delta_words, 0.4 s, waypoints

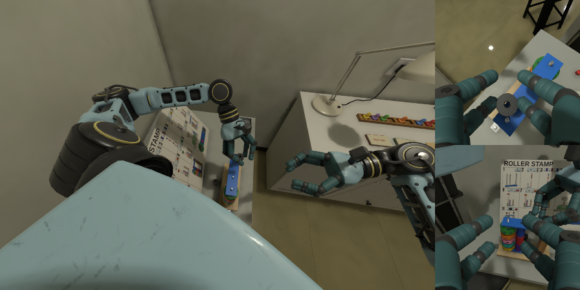R 200 362 133, -94 34 -3, -3 0 100, 32, tips 19 -24 131, 19 24 131, -19 24 131, -19 -24 131. L 84 435 221, 34 74 -58, -86 0 -51, 21, tips 19 19 131, 19 -18 131, -19 -19 131, -19 19 131. Base. Head 39 58. Camera 650, 0 85 53, 100 0 0

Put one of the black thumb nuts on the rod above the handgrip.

R right 0 open 1t500500500i500500500m500500500r500500499 L left 9 down 9 away 16 open 1t500500499i500500500m500508498r500492497 B500500500 E499500
